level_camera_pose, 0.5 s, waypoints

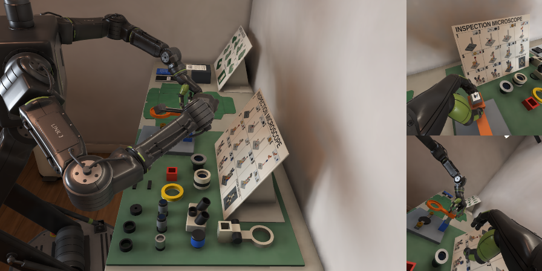R 18 507 885, 5 87 49, 12 -49 86, 50, tips 15 14 124, 24 79 125, 7 79 125, -10 40 66, -22 39 60. L -18 612 1134, -12 85 -51, -99 -12 3, 31, tips 16 -24 124, 23 -69 125, 6 -70 125, -10 -43 56, -22 -42 51. Base. Camera 778, 3 54 84, 100 -6 0
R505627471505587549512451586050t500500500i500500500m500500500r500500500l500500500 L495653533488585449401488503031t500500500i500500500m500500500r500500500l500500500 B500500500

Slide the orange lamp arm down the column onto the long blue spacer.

Rt500499500i500501500m500501500 L495664533489585449401489503017t504469489i499515496m499515495l501501500
